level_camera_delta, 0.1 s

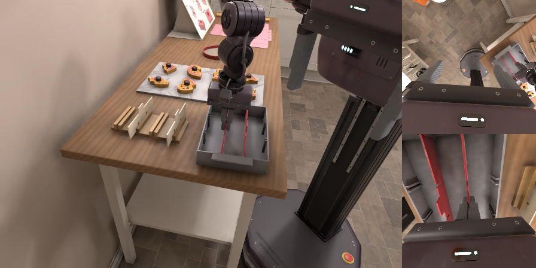R 90 446 599, 0 100 0, -99 0 17, 3. L 168 163 276, 0 100 0, -53 0 85, 110. Base. Camera 493, 3 63 78, 100 -4 0

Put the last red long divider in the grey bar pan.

R500502500500500500497 L500500500500500500500 B500500500
